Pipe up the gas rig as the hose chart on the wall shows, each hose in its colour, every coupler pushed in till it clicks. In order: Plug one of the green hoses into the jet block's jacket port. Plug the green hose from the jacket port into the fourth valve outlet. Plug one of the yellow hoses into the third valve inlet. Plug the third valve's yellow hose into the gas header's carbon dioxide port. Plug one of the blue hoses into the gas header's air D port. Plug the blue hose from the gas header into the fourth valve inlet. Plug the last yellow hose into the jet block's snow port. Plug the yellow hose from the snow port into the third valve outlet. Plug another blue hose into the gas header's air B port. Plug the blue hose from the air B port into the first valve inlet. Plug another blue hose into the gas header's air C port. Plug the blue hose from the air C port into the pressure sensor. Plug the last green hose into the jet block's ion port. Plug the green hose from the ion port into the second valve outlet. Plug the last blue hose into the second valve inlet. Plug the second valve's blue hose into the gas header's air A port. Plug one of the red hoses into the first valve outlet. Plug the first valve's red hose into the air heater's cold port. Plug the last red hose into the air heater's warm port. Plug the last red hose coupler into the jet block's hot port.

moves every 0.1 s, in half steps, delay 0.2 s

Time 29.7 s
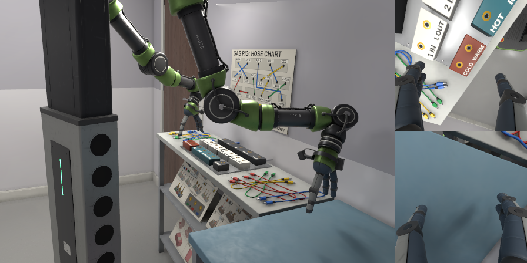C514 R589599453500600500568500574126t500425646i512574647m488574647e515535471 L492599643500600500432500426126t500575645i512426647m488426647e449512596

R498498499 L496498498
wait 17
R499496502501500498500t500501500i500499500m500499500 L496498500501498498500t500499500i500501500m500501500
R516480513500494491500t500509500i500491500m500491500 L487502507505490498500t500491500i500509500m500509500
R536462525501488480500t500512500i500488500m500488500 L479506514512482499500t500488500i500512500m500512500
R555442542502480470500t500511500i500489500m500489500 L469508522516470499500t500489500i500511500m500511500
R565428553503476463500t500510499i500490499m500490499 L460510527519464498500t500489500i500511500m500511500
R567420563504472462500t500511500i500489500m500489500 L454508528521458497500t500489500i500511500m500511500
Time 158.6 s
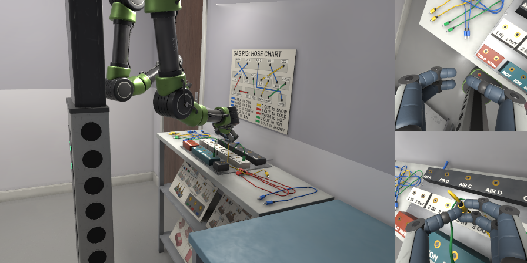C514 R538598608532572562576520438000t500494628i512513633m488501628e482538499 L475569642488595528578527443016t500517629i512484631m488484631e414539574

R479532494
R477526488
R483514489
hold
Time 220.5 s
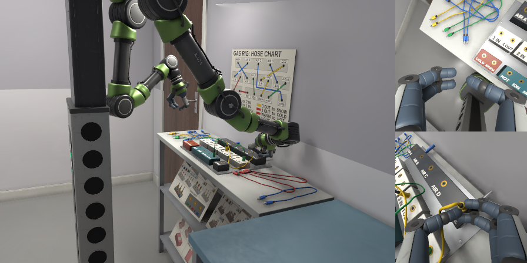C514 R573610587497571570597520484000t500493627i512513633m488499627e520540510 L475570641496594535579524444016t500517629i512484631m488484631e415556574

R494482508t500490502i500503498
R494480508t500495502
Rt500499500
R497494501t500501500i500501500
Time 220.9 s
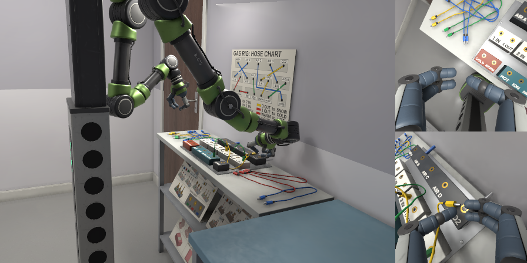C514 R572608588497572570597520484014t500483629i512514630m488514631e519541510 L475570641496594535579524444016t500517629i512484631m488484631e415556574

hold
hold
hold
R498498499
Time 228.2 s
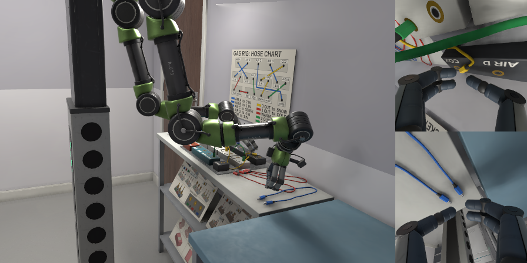C514 R561608489472595489498487401015t500483629i512515630m488516631e490555484 L568608592563572472507530595016t500517629i512484631m488484631e445555587

L499516502
hold
hold
Lt500501501
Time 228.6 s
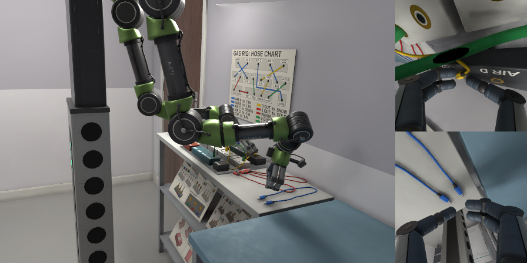C514 R561607489472595489498487401015t500483629i512515630m488516631e490555484 L569611592563572471509530595015t500516629i512484631m488484631e446555587

hold
Lt500502501
L496502500t500496501i500505500m500505500
hold
Li500505500m500506500
Lt500495501i500505500m500506500
Lt500495500i500505500m500506500
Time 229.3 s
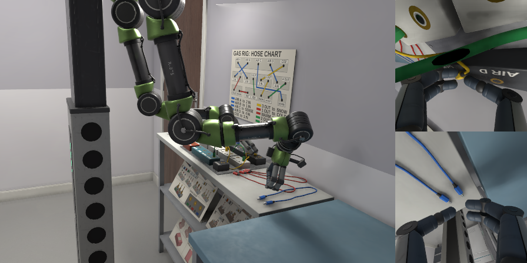C514 R561608489472595489498487401015t500483629i512515630m488516631e490555484 L569611592563572471509530595008t500513629i512487631m488488631e446555587

Lt500500499i500501500m500506500
Lt500498498i500502499m500501499
Lt500497497i500504497m500500498
Lt500495497i500505497m500500498
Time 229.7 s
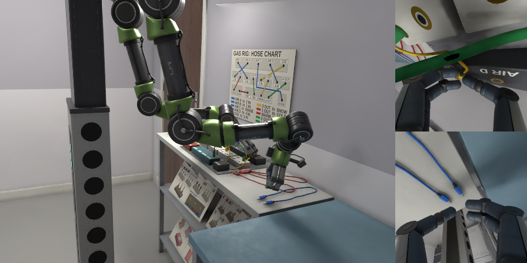C514 R561608489472595489498487401015t500483629i512515630m488516631e490555484 L569611592563572471509530595003t500511630i512487632m488494631e446555587

hold
Li500506498m500501499
L497504501t500497499
hold
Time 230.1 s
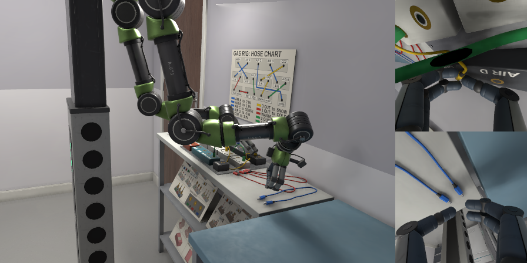C514 R561608489472595489498487401015t500483629i512515630m488516631e490555484 L569611592563572471509530595001t500509628i512487631m488494629e446555587

hold
hold
hold
hold
hold
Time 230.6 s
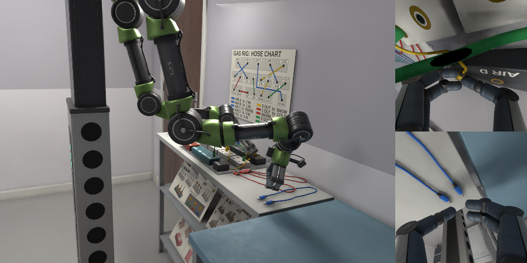C514 R561608489472595489498487401015t500483629i512515630m488516631e490555484 L569611592563572471509530595001t500509628i512487631m488495629e446555587

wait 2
L497500501
L497492501
L497482501
L497470501t500498499i500507496
L496468500t500499500i500506496
L496478500t500500501i500505497m500499501
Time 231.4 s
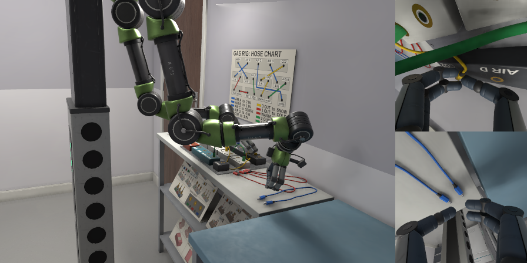C514 R561608489472595489498487401015t500483629i512515630m488516631e490555484 L569610593563572471509530595001t500509629i512487631m488495629e446555587

hold
hold
hold
hold
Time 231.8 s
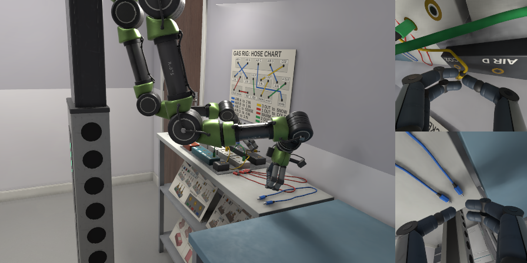C514 R561607489472595489498487401015t500483629i512515630m488516631e490555484 L568607592563572471509530595002t500510630i512488631m488494629e446555587

hold
L495474502494496499500t500498498
L492452503485490499500t500495497i500507496m500502499
L487436507471478499500t500492495i500509495m500504498
L482438509460470500500i500510494m500504497
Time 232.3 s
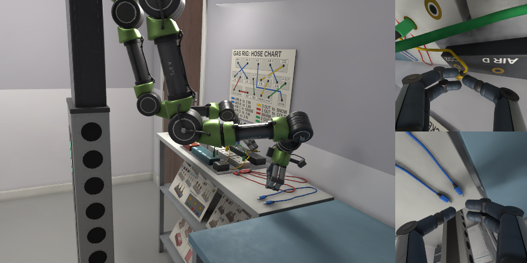C514 R561608489472595489498487401015t500483629i512515630m488516631e490555484 L569606592563572471509530595002t500510630i512488631m488494630e445555587

L479446510453462501500t500493496m500504498
L478456511448460500500t500494497i500511494
L477466511448458500500
L478474511449458503500i500512493
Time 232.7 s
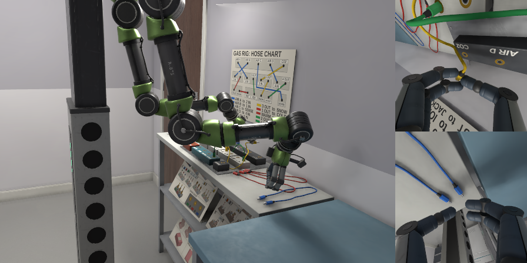C514 R561608489472595489498487401015t500483629i512515630m488516631e490555484 L566595594569565467492551586000t500508628i512487631m488498627e443555588

L480478508451458504500
L484480505450458506500
L487484504449458508500
L487486503451458509500
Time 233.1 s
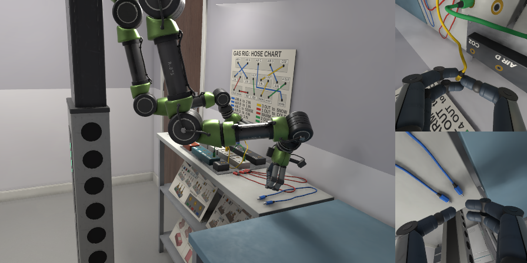C514 R561608489472595489498487401015t500483629i512515630m488516631e490555484 L563591595576556467473573563000t500508628i512487631m488498628e440556589

L489488503450458510500
L490490502452458511500
L493490501451458513500t500495498i500512492
L494492499451460513500
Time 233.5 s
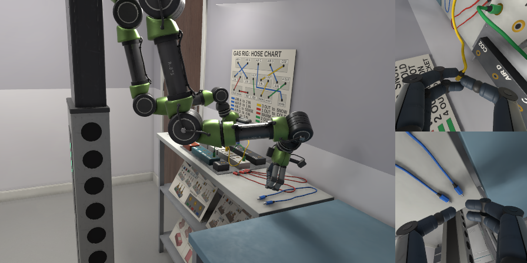C514 R561608489472595489498487401015t500483629i512515630m488516631e490555484 L562588596581551471458585532000t500508628i512487631m488498628e440556589

L496492500452460516500
L496494498451460517500
L496494498452460520500
L496494498452460520500
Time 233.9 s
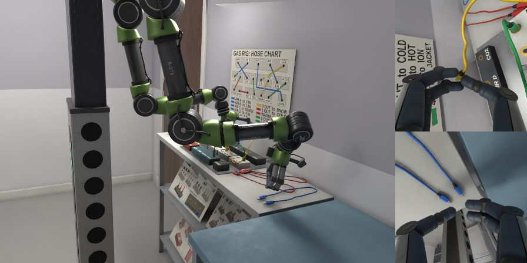C514 R561608489472595489498487401015t500483629i512515630m488516631e490555484 L561588596583550476448586501000t500508628i512487631m488498628e440556590

L499494497452462520500
L499496497451462522500
L500498496452464525500
L499498497451466526500
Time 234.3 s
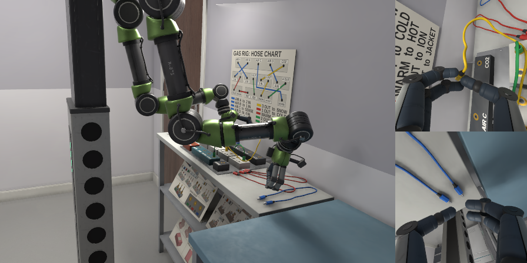C514 R561608489472595489498487401015t500483629i512515630m488516631e490555484 L561587596582554481443575466000t500508628i512487631m488498628e442555591

L502498496451468526500t500495498i500513491
L502502496451468529500
L502504496451470531500
L504508497450472533500t500494498i500514491m500502499
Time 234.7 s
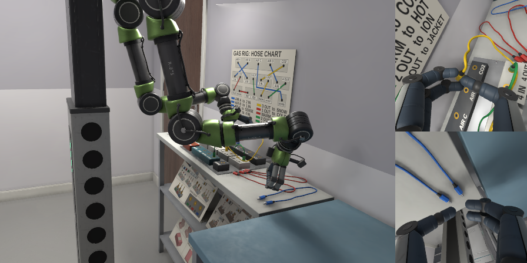C514 R561608489472595489498487401015t500483629i512515630m488516631e490555484 L561587595578560481444553436000t500508628i512488631m488498628e445555592

L504512497450474533500t500495499i500513491
L506518496450474533500
L506532496449476534500
L507544495450478533500
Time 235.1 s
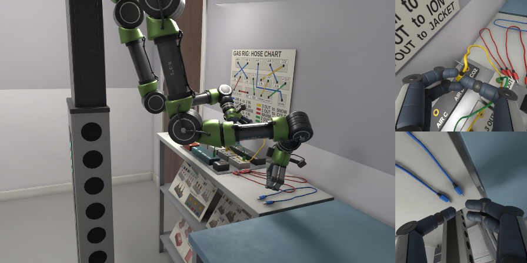C514 R561608489472595489498487401015t500483629i512515630m488516631e490555484 L562588594570567475449522417000t500508629i512488632m488498628e450553595

L507554495459484528500
L507552495469488522500
L505538496482494513500
hold
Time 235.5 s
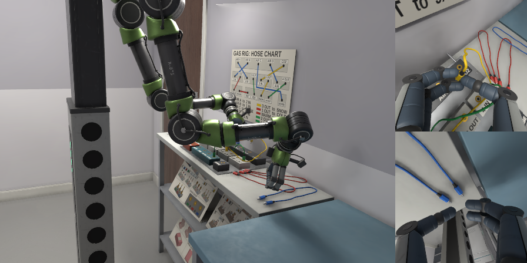C514 R561608489472595489498487401015t500483629i512515630m488516631e490555484 L563595593560571464460489409000t500508629i512488631m488498628e456551598

hold
L498500499
hold
hold
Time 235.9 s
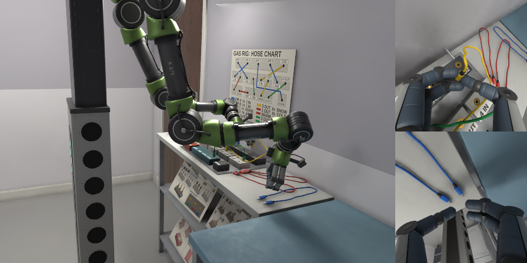C514 R561608489472595489498487401015t500483629i512515630m488516631e490555484 L564600593557572460463479410000t500508629i512488631m488498628e459550600

hold
L515504492
L531508484
L544514475
L544520475
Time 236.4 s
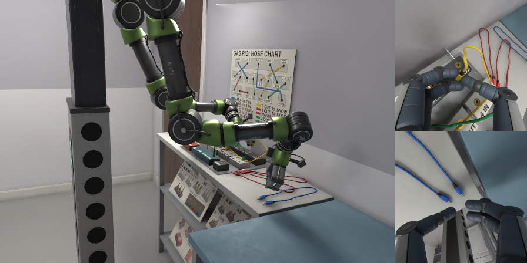C514 R561608489472595489498487401015t500483629i512515630m488516631e490555484 L564600592557572460463479410000t500508629i512488631m488498628e460549600

L536524478
L524524483
L511522488i500514490
L504516493t500496498
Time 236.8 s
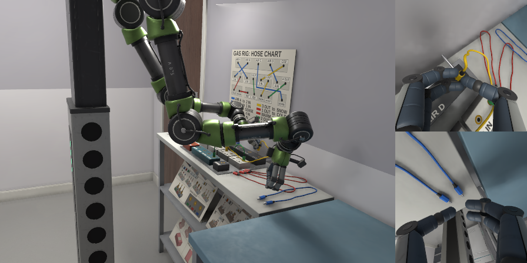C514 R561608489472595489498487401015t500483629i512515630m488516631e490555484 L572604589557572460463479410000t500508629i512488631m488498628e467546600

L500514496
L499510497
L498508499
L495506502
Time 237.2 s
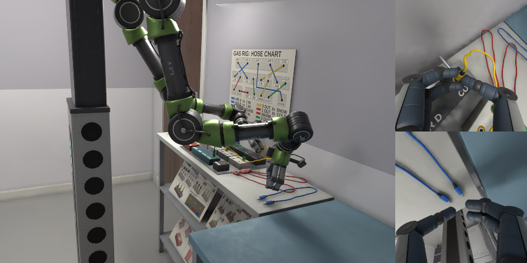C514 R561607489472595489498487401015t500483629i512515630m488516631e490555484 L574607587557572460463479410000t500508629i512488631m488498628e470545600

L491506504t500491493i500505499m500502499
L487504507t500490493i500502502m500504498
Lt500488491i500504500m500506497
Lt500488491i500506498m500508496
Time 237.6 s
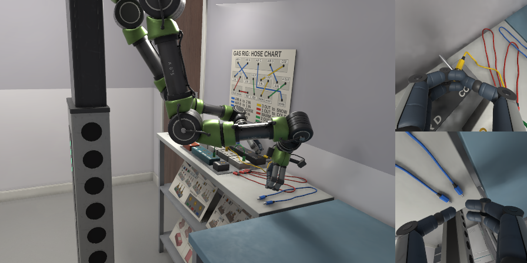C514 R561608489472595489498487401015t500483629i512515630m488516631e490555484 L573609587557572460463479410000t500507629i512497625m488499628e470544600

Lt500487490i500508497m500509495
Lt500486488i500509495m500511494
Lt500486489i500508496
Lt500491492i500505498m500506497
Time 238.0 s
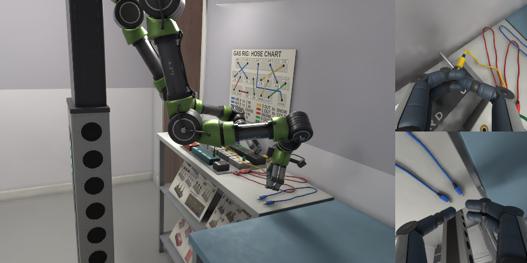C514 R561607489472595489498487401015t500483629i512515630m488516631e490555484 L572609588557572460463479410000t500503627i512498626m488499627e469545601

Lt500495497i500501501m500502500
Lt500499499i500498502m500499501
Lt500502500i500496503m500497502
Lt500503500i500495503m500497502
hold
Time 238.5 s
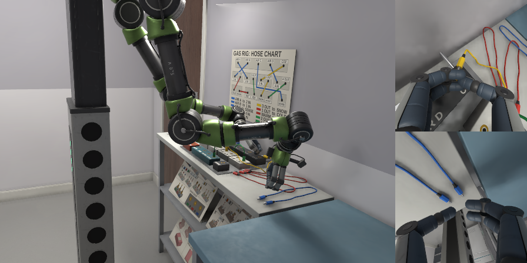C514 R561608489472595489498487401015t500483629i512515630m488516631e490555484 L572609588557572460463479410000t500504628i512497628m488498629e469545601

R498486504504500493500 Lm500497502
R496462512510502480500 L497496501t500505501i500495501m500493502
R497436528519508467500 L497494501t500510501i500492501m500488501
R499418555528514458500 L497490501t500512501i500491500m500488500
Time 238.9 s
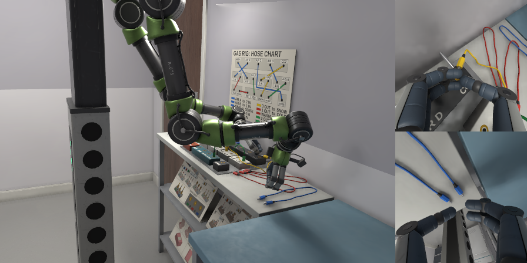C514 R561607489474596489497488401015t500483629i512515630m488516631e490555484 L573609588557572460463479410000t500506628i512493630m488496630e469545601

R503412582535520457500 L495486502t500508501i500493500
R506418606541524465500 L491478504m500496500
R510432622544528475500 L483464511
R514450631547530488500 L469446520
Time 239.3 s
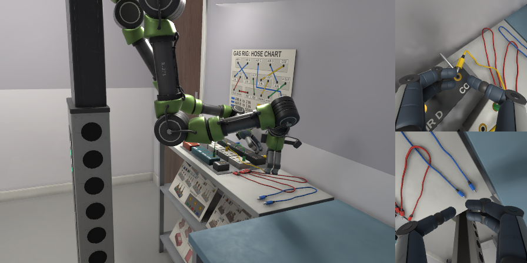C514 R562594499495600505489505401015t500483629i512515630m488516631e480557485 L572608588557572460463479410017t500518629i512484630m488484630e469545600

R516466636547530499500 L452430532500498500500
R516482641546528510500 L432420541504494505500t500499500i500501500m500501500
R515492642545528518500 L414422550508488511500
R517498643544528524500 L395434556515480519500
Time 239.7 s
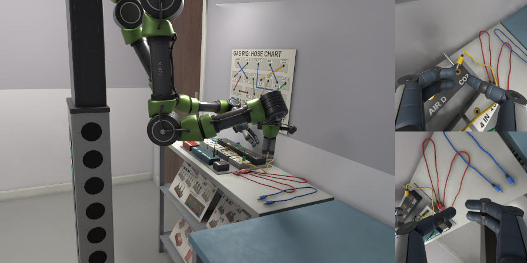C514 R565586524504594532472532410015t500483629i512515630m488516631e473557486 L566597592557572461464479409018t500518629i512483631m488483631e460549600

R518500641542528528500 L384450560519470525500
R518502641543528531500 L379460562521464529500
R517500643544528533500 L377462561520458531500
R517502643542528537500 L377462561520456531500
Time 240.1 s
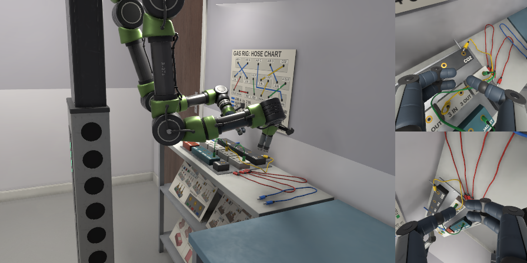C514 R568586547498585553453546425015t500483629i512515630m488516631e477557487 L548588602552582476480485403016t500517629i512484631m488484630e445555596

R517514639541526539500 L376462563519452530500
R516536627537524537500 L378464563519450530500
R518566606529520531500 L378464563518446527500
R520598575518514518500 L378466563518444527500
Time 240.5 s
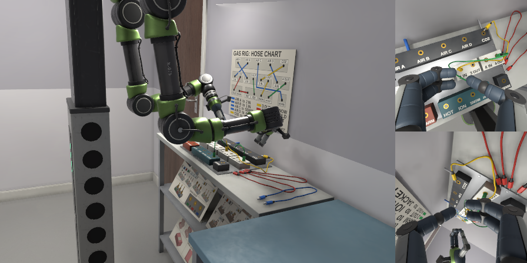C514 R571587570490569572433549444015t500483629i512515630m488516631e484556490 L528582613541591498507494400016t500517629i512484631m488484630e432557590

R522612549 L378464563516442526500
R524602532 L378464563514440525500
R522574523 L378464563513438522500
R514540512 L380466564511434522500
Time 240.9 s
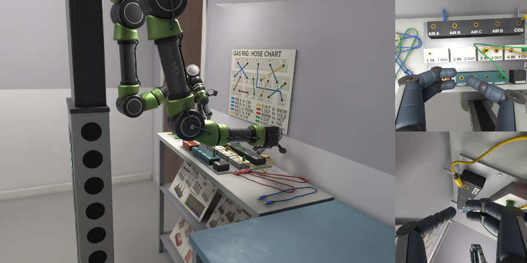C514 R574601581489562577427547451015t500483629i512515630m488516631e489555494 L511577623528595515534505406016t500517629i512484631m488484630e425557586

L380466564511434519500
R500504500 L380468564511432519500
L387474559511440514500
L406488548512456511500
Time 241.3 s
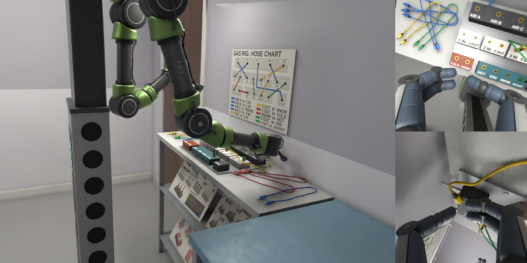C514 R577608583489562577426547452015t500483629i512515630m488516631e495553497 L491571633510596527564515424016t500517629i512484631m488484630e419557581

L433498535510474507500
L463504519509488505500
hold
hold
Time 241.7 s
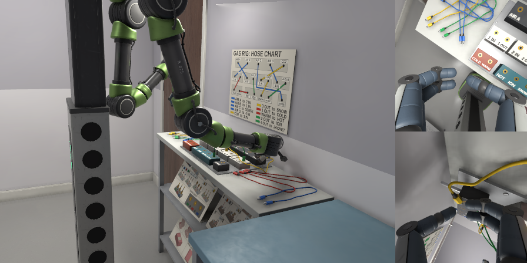C514 R577609583490563577426547452015t500483629i512515630m488516631e495553497 L475569642497594533579523443016t500517629i512484631m488484630e416556576

hold
L498500499500500500500
hold
R501502503506498505500
R504506505513494509500 L498498499
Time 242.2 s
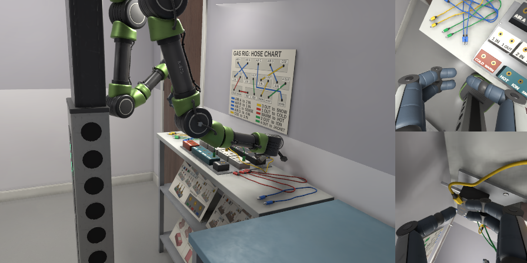C514 R577609583490563577426547452015t500483629i512515630m488516631e495553497 L475570642496594534579524444016t500517629i512484631m488484630e415556575

R507508508519492512500
R510508507520490513500
R509510509
R509510509508496506500
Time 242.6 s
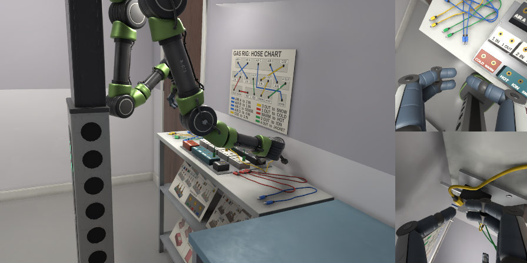C514 R577610584483555582425547453015t500483629i512515630m488516631e502551499 L475570642496594534579524444016t500517629i512484631m488484630e416556575

R505508507
R502504505
R499502502
Ri500501501
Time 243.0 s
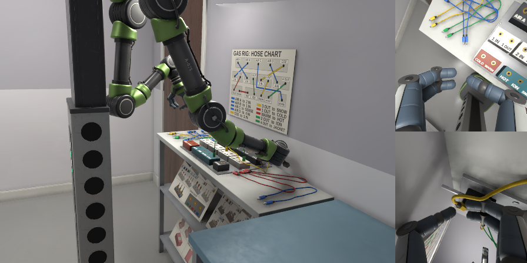C514 R579611585480552583425547453015t500483629i512515630m488516631e507549501 L475570642496594534579524444016t500517629i512484631m488484630e415556575

hold
hold
Rt500505500i500496500m500495500
Ri500495500
Rt500505500
